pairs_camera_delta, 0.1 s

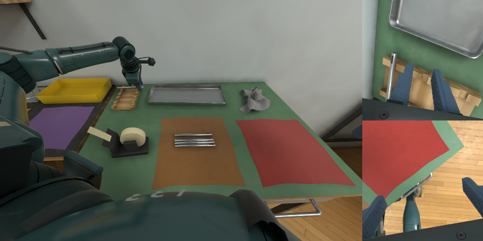R 442 43 262, 0 71 71, 91 30 -30, 110. L -204 -174 649, -2 37 93, 5 93 -37, 27. Base. Head 25 45. Camera 1237, 0 -71 -71

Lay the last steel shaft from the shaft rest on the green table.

R: position x=+0 y=+0 z=+0 | L: position x=-41 y=-16 z=+17 rotation rx=+2.8 ry=-0.4 rz=+0.4 | base forward=+0 left=+0 turn_left=+0.0 | head pan=-0.1 tilt=+0.0
